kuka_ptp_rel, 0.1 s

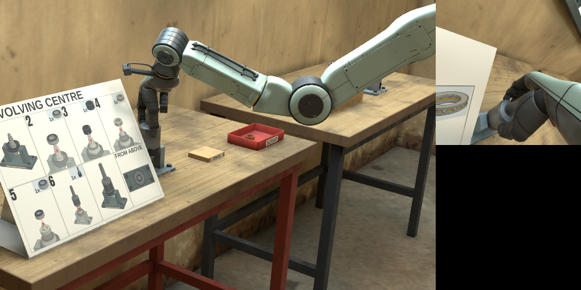R joints -17 45 69 -36 -99 63, 780 90 949, 0 0 -100, 55 -83 0, 49, tips 16 21 148, 32 88 150, 8 90 150, -13 52 67. Torso joints 626. Camera 74 1704 1500, 29 -90 -32, -94 -33 7

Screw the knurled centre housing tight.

PTP_REL {A1 0.24, A2 -0.63, A3 1.30, A4 0.79, A5 0.82, A6 -2.67}
GRIP(49.6)
SET_middle({middle_x 0.0, middle_y 1.1, middle_z 0.0})
